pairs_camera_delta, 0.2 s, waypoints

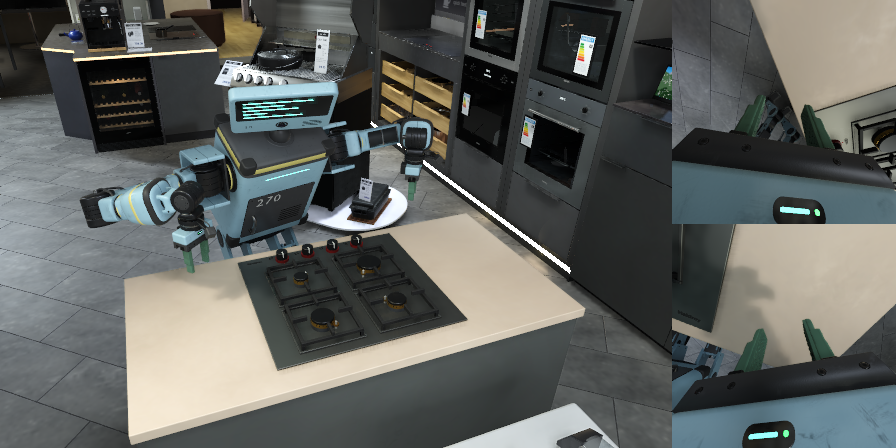R -390 110 1469, 0 87 49, -47 43 -77, 51. L 271 -109 1854, 0 88 48, -24 47 -85, 51. Base. Camera 1812, 0 -87 -49

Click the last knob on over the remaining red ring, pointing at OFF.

done
